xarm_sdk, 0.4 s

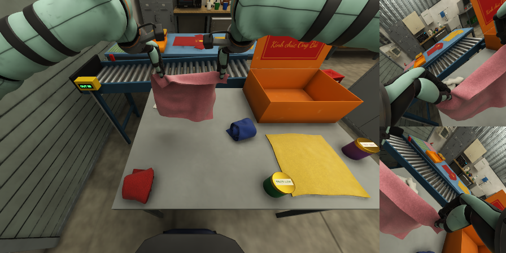R 604 -99 267, 4 0 -100, 100 0 4, 0, tips 11 30 104, 18 42 105, 4 44 107. L 603 91 272, 5 -22 -97, -100 1 -5, 0, tips 13 -31 105, 18 -41 105, 4 -42 106. Base. Head 0 36. Camera 213 0 474, 64 0 -77, 0 -100 0
right.set_servo_cartesian([603.9, -98.8, 267.4, 177.6, 0.0, 90.1])
right.set_gripper_position(4)
right.move_thumb(10.8, 30.3, 104.4)
right.move_index(17.7, 42.2, 104.7)
right.move_middle(3.9, 44.4, 106.9)
left.set_servo_cartesian([603.0, 91.2, 272.3, -177.2, -12.8, -90.9])
left.set_gripper_position(0)
left.move_thumb(12.9, -30.9, 105.3)
left.move_index(18.2, -40.9, 105.1)
left.move_middle(4.0, -42.1, 105.7)
base.move(0.0, 0.0, 0.0)
head.move(0.1, 35.6)

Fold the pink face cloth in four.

right.set_servo_cartesian([650.5, -99.5, 250.3, 177.2, 0.0, 90.0])
right.set_gripper_position(0)
right.move_thumb(19.0, 70.1, 79.2)
right.move_index(15.7, 18.2, 89.1)
right.move_middle(4.4, 26.4, 96.0)
left.set_servo_cartesian([649.4, 91.8, 256.3, -176.8, -12.8, -90.9])
left.move_thumb(19.4, -72.8, 78.8)
left.move_index(14.2, -13.5, 88.2)
left.move_middle(4.1, -28.2, 97.2)
base.move(-0.1, 0.0, 0.0)
